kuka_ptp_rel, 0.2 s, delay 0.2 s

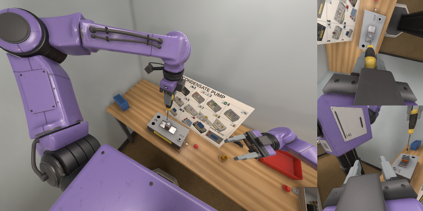R joints 105 65 52 104 143 107 30, 348 -174 260, -60 80 -5, 80 60 0, 56. L joints 144 38 57 115 -21 -96 -4, 405 126 337, -2 -1 -100, -100 7 1, 28. Torso joints 801. Base. Camera 117 34 688, 54 27 -80, 45 -89 0

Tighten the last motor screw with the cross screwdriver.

R: PTP_REL {A1 0.03, A2 0.10, A3 -0.02, A4 0.06, A5 -0.07, A6 0.04, A7 -0.03}
L: PTP_REL {A1 4.22, A2 -2.90, A3 -6.62, A4 1.19, A5 0.80, A6 6.05, A7 18.14}
L: GRIP(0.0)
